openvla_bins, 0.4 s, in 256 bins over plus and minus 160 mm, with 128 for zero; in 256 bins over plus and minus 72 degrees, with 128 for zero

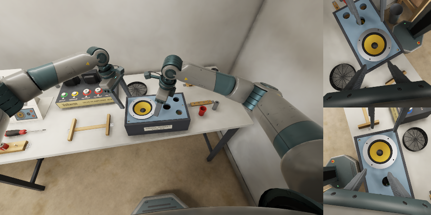R -16 -1 724, -21 56 80, 26 -75 60, 78. L -194 -37 757, 25 66 71, -27 75 -61, 78. Base. Camera 723, 0 -62 -79

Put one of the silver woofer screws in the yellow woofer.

145 111 124 129 126 122 34 120 129 125 129 124 120 155 128 128 128
